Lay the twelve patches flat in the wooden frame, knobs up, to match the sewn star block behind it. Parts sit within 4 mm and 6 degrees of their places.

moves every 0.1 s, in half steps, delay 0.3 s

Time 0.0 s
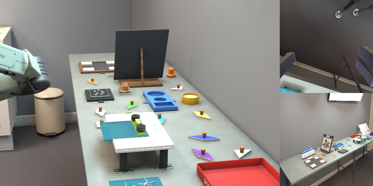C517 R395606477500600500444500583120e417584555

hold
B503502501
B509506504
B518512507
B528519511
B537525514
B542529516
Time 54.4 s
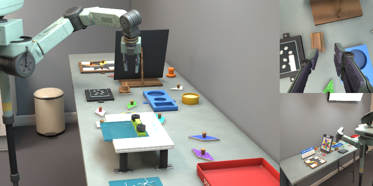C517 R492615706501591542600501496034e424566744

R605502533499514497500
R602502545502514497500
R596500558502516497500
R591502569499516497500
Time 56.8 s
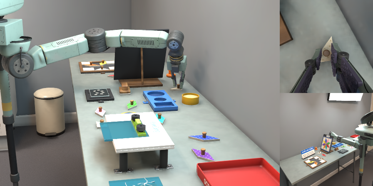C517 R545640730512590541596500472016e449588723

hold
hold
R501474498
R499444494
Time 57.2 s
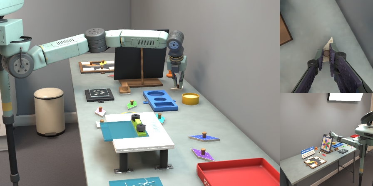C517 R545640730512591541596500472012e449588723

R494418484500498500500
R488406471500494500500
R478412450500488500500
R468428432500484500500
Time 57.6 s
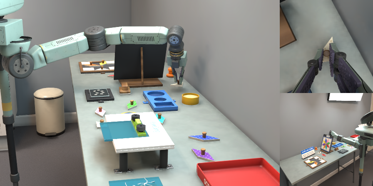C517 R545632729512591541596500472012e449585722

R456454421502482501500
R442476417502482501500
R428490424499484502500e483486522
R413498439499484502500
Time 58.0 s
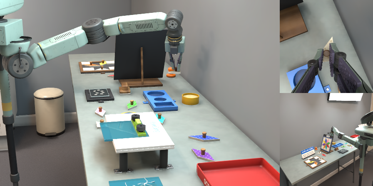C517 R539615717509590542598499481012e448576717

R402502460499484502500
R394502476499484502500
R392500497498482503500
R391502513498482503500
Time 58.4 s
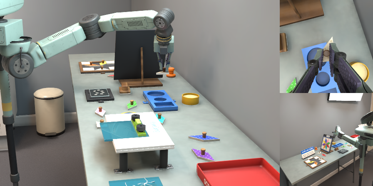C517 R523613702504590543600499493012e445572721

R393502528498484503500
R397502538499484502500
R400500547499484502500
R403502554498484503500e430500564
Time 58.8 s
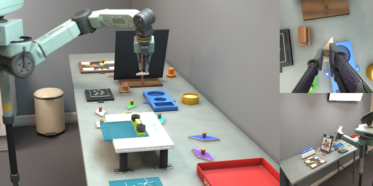C517 R500613702500590543600499504012e435568733

R408502560499484504500e425502561
R409502567501484503500e417502558
R412500572499484502500e405490550
R416502574499484502500e406502549
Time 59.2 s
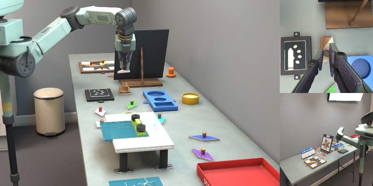C517 R479612712495591542599499515012e420566747

R422502576499484502500e410516546
R446502558499488502500
R474500529
hold
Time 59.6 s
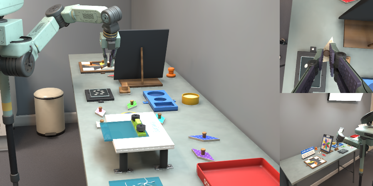C517 R461613726490591541597499526012e401566758

hold
hold
hold
B497502501
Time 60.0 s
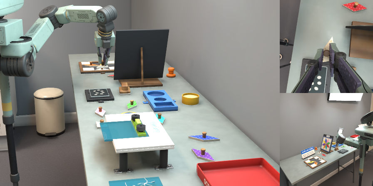C517 R456613732488591541596500529012e392568762

B493504502
B493504503
hold
hold
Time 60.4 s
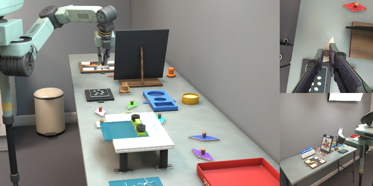C517 R455613733488591541596500530012e392568763

hold
hold
hold
hold
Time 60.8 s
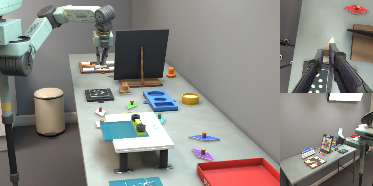C517 R453613734488591540595500530012e389568764

R498500503
hold
hold
hold
R485510519500496500500
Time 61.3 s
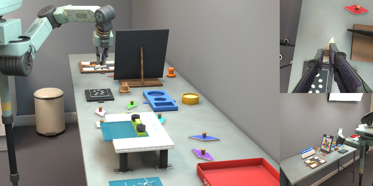C517 R453613734488591540595500530012e389568764

R470520542500492500500
R458526568500490500500e430510519
R455526583500488500500e420510517
R457522596500486500500e415500509
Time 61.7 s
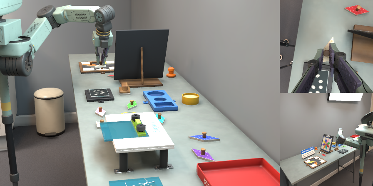C517 R452613736487591540595500531012e388568765

R462516599500486500500e426502504
R467510598500486500500
R468510603502484501500
R474506602503486499500
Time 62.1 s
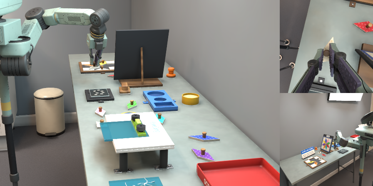C517 R443619753484591539592500540012e371570768

R477504605503486499500
R480502604503484499500
R480502604500484500500
R481502602500486500500
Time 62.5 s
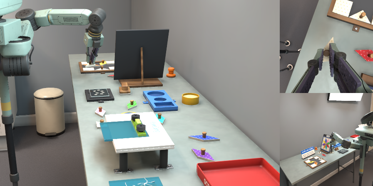C517 R436621775479591536587500549012e360573769

R483504603503486499500
R482506605503484499500
R480508607503484499500
R481514602503486499500
